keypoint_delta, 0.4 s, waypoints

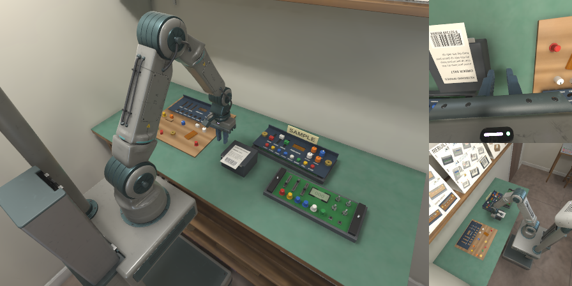R -10 720 772, 0 100 0, -80 0 60, 22. Base. Camera 820, -4 69 72, 100 6 0

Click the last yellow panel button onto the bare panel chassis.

R392500604500500501500500501 B500500500
